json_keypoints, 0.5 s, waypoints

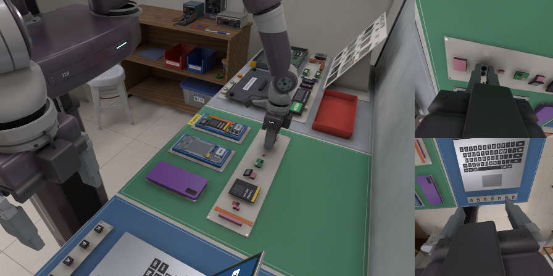R 299 -285 1066, 0 0 -100, 0 -100 0, 94. L 515 258 828, 0 0 -100, -10 -100 0, 17. Base. Camera 550 -417 1362, -27 73 -63, 93 37 2
{"right": {"points": [299.5, -285.5, 1185.8, 299.2, -228.4, 1065.8, 299.2, -342.4, 1065.8]}, "left": {"points": [514.9, 258.0, 947.7, 512.9, 239.5, 827.7, 516.5, 276.4, 827.6]}, "base": [0.0, 0.0, 0.000]}

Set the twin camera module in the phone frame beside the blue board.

{"right": {"points": [299.6, -285.7, 1185.7, 299.3, -228.5, 1065.9, 299.3, -342.5, 1065.6]}, "left": {"points": [511.7, 254.6, 960.6, 509.9, 237.4, 840.6, 513.2, 271.7, 840.6]}, "base": [0.1, -0.1, 0.000]}
